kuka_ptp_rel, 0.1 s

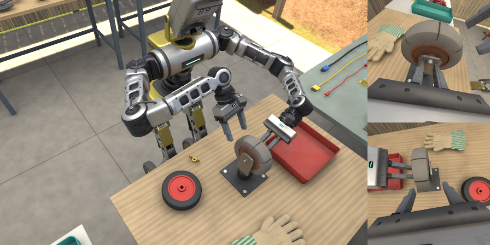R joints 102 32 -77 114 -107 95 71, 468 -78 219, 57 5 -82, 13 -99 3, 68. L joints 79 27 -70 73 -63 63 -51, 545 -9 149, 2 -82 -57, -100 -3 0, 23. Torso joints 370. Base. Camera 777 -563 918, -50 40 -77, 59 81 3

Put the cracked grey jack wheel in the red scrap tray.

R: PTP_REL {A1 -0.40, A2 -1.57, A3 -0.79, A4 -1.79, A5 -2.44, A6 -0.62, A7 1.60}
L: GRIP(0.0)
